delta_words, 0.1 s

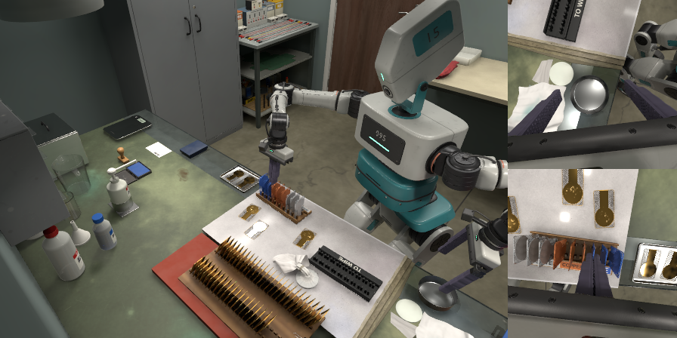R 50 850 1032, -8 99 -7, -68 0 73, 1. L 520 836 617, -32 93 18, 36 -6 93, 125. Base. Camera 942, -2 60 80, 100 3 0

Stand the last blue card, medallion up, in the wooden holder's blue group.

R tipaway 0 close 1 L right 28 down 16 near 14 tipnear 3 cw 1 open 3 B500500500
